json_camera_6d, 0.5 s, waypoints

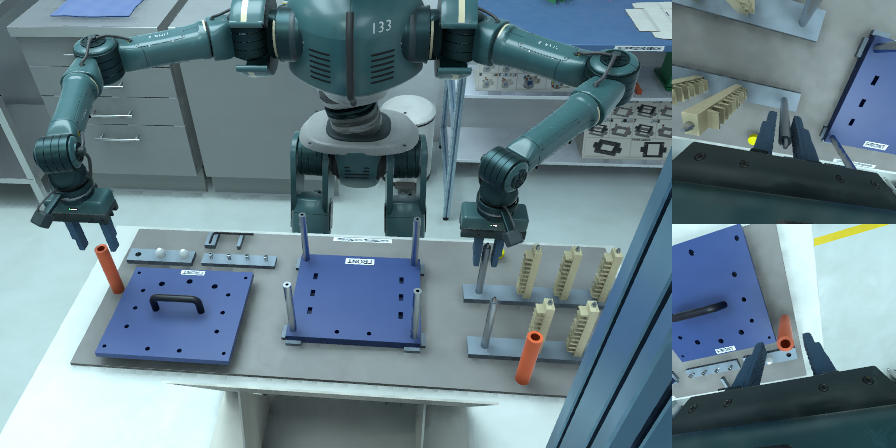R -456 37 1114, 4 74 67, -99 -4 11, 52. L 280 65 1089, 3 74 67, -99 -5 10, 22. Base. Camera 901, -4 -74 -67
{"right": {"position": [-0.456, 0.037, 1.114], "rotation": [-0.106, 0.668, -0.737, -0.994, -0.041, 0.106], "gripper": 0.052}, "left": {"position": [0.280, 0.065, 1.089], "rotation": [-0.107, 0.671, -0.733, -0.994, -0.048, 0.101], "gripper": 0.022}, "base": [0.000, 0.000, 0.000]}

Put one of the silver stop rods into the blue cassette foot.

{"right": {"position": [-0.456, 0.037, 1.114], "rotation": [-0.106, 0.668, -0.737, -0.994, -0.041, 0.106], "gripper": 0.052}, "left": {"position": [0.279, 0.057, 1.082], "rotation": [-0.107, 0.671, -0.733, -0.994, -0.048, 0.102], "gripper": 0.000}, "base": [0.000, 0.000, 0.000]}
